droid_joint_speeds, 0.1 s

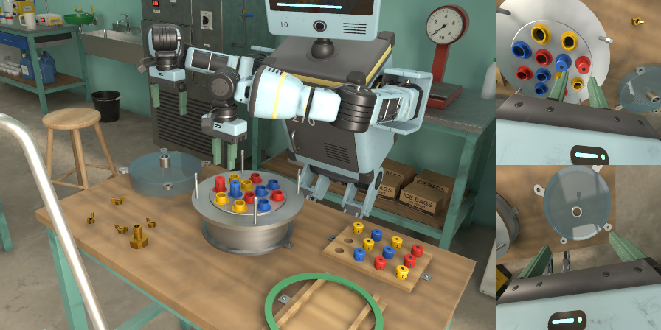R joints 132 63 -81 109 -75 109 -131, 444 -338 1096, 0 0 -100, 0 -100 0, 110. L joints 126 3 -86 67 -83 98 -115, 549 -22 1040, 0 -1 -100, 1 -100 1, 37. Torso joints 411. Base. Camera 1315 649 1522, -71 -55 -43, -62 79 1

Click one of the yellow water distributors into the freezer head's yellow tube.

[0.00, 0.01, 0.00, 0.00, 0.00, 0.00, -0.01, 0.00, 0.00, 0.69, 0.08, 0.97, 0.09, 0.05, 0.31, 0.66, 0.000, 0.000, 0.000, 0.00]
